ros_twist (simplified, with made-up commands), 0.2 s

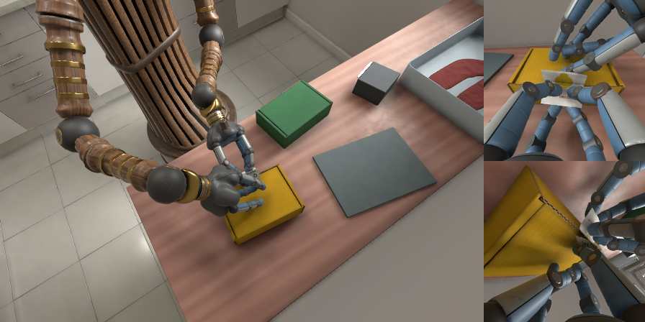R 756 -384 877, 38 50 -78, 33 72 61, 0, tips 0 26 161, 29 6 188, -1 35 190, -32 3 190. L 689 -328 846, 81 -43 -39, -9 -76 65, 20, tips 0 20 178, 22 4 179, 0 -20 179, -21 -2 179. Base. Camera 925 -576 1575, -32 34 -89, 82 57 -8

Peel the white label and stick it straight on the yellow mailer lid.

right_twist: {linear: {x: 0.000, y: 0.000, z: 0.000}, angular: {x: 0.00, y: 0.00, z: 0.00}}
right_gripper: {position: 0.000}
right_thumb: {thumb_x: 0.000, thumb_y: 0.000, thumb_z: 0.000}
right_index: {index_x: 0.009, index_y: -0.002, index_z: 0.001}
right_middle: {middle_x: 0.000, middle_y: 0.000, middle_z: 0.000}
right_ring: {ring_x: 0.000, ring_y: 0.000, ring_z: 0.000}
left_twist: {linear: {x: 0.000, y: 0.000, z: 0.000}, angular: {x: 0.00, y: 0.00, z: 0.00}}
left_gripper: {position: 0.002}
left_thumb: {thumb_x: 0.000, thumb_y: -0.007, thumb_z: -0.002}
left_index: {index_x: -0.008, index_y: 0.002, index_z: -0.004}
left_middle: {middle_x: 0.000, middle_y: 0.008, middle_z: -0.005}
left_ring: {ring_x: 0.010, ring_y: 0.000, ring_z: -0.005}
cmd_vel: {linear: {x: 0.000, y: 0.000}, angular: {z: 0.00}}
